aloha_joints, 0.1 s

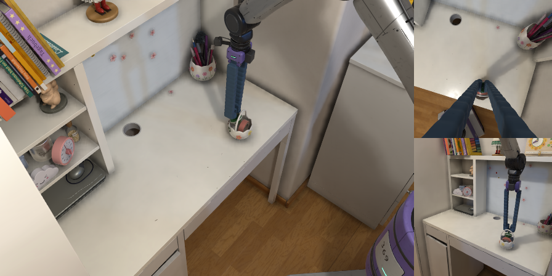R joints 53 50 90 1 39 -20, 507 -627 115, 3 -1 -100, -57 -82 0, 7. Torso joints 225. Camera 678 433 1277, -4 -62 -78, -100 7 0
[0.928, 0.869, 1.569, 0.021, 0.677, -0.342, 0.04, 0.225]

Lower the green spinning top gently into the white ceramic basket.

[0.929, 0.887, 1.579, 0.020, 0.651, -0.342, 0.00, 0.225]
